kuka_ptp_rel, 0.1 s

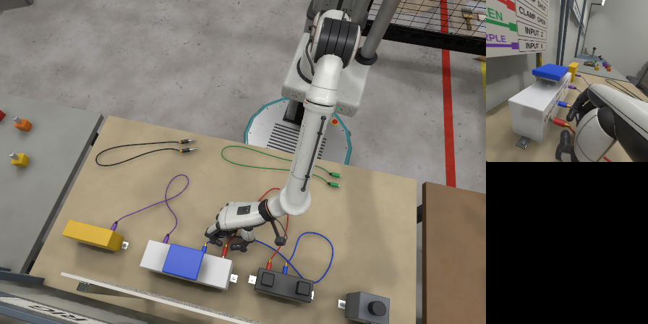R joints -6 46 92 -97 53 148, 801 -95 850, 49 -10 -87, 11 -98 17, 11, tips 25 44 154, 25 89 156, 9 62 96, -14 60 82, -31 57 75. Torso joints 522. Base. Camera 949 29 1875, -40 -16 -90, -35 94 -1

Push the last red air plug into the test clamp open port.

GRIP(5.3)
SET_thumb({thumb_x -0.1, thumb_y 4.9, thumb_z 0.0})
SET_index({index_x -0.2, index_y -2.3, index_z 0.0})
SET_middle({middle_x 0.0, middle_y 1.2, middle_z 3.3})
SET_ring({ring_x 0.0, ring_y -1.9, ring_z 7.8})
SET_little({little_x -0.8, little_y 0.8, little_z 5.9})
